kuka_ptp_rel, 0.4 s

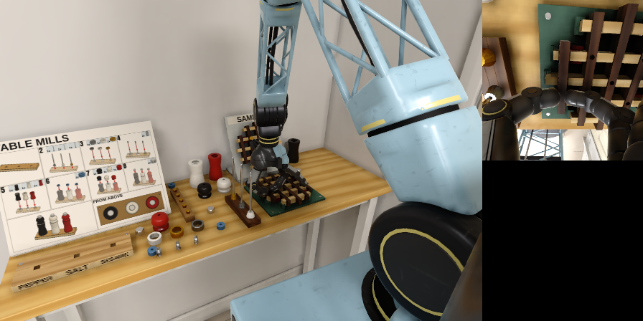R joints -7 34 -15 119 14 26 68, 625 -65 41, 3 -5 -100, 7 -100 5, 4, tips 0 -15 158, 30 120 161, 0 12 160, -30 121 159. Torso joints 524. Base. Camera -73 313 547, 83 -34 -44, -38 -93 -1

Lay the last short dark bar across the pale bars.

PTP_REL {A1 0.18, A2 0.01, A3 0.09, A4 0.26, A5 0.06, A6 -0.29, A7 -0.19}
GRIP(0.0)
